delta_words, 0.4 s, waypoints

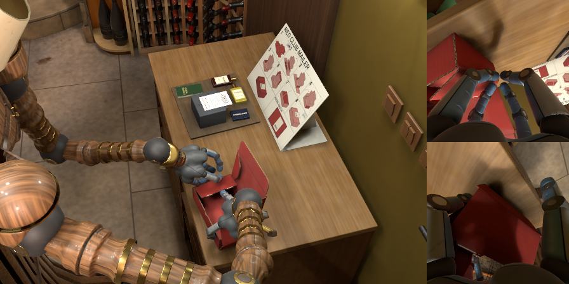R 62 1475 866, -10 96 28, -95 -1 -30, 138, tips 0 -82 178, 121 0 175, 7 75 179, -122 0 175. L -1 1444 1065, 63 74 24, -55 21 81, 21, tips 0 21 179, 15 6 176, 0 -20 177, -20 0 179. Base. Camera 2329, 0 77 64, 100 0 0

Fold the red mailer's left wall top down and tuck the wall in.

R left 5 away 7 ccw 2 close 15t500519500i500500500m493479498r494500495 L right 7 down 12 near 9 tipaway 8 ccw 5 tipleft 3 open 20t500500500i521481507m510480508r500500500 B500500500
